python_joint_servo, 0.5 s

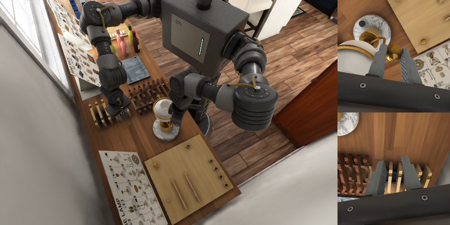R joints 108 0 -123 83 -59 22 85, 560 -51 273, 0 0 -100, 100 -3 0, 27. L joints 114 28 -113 131 -68 9 125, 410 192 316, 0 0 -100, 91 42 1, 24. Torso joints 867. Base. Camera 720 412 1079, -36 -33 -87, -68 74 0
right.servo_j([1.883, 0.007, -2.146, 1.447, -1.038, 0.376, 1.479])
right.gripper.move(0.027)
left.servo_j([1.988, 0.487, -1.965, 2.284, -1.195, 0.154, 2.183])
left.gripper.move(0.024)
torso.move(0.867)
base.move(0.000, 0.000, 0.000)

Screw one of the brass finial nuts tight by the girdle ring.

right.servo_j([1.884, 0.008, -2.145, 1.450, -1.038, 0.374, 1.480])
left.servo_j([1.998, 0.400, -1.929, 2.270, -1.181, 0.184, 2.265])
left.gripper.move(0.000)
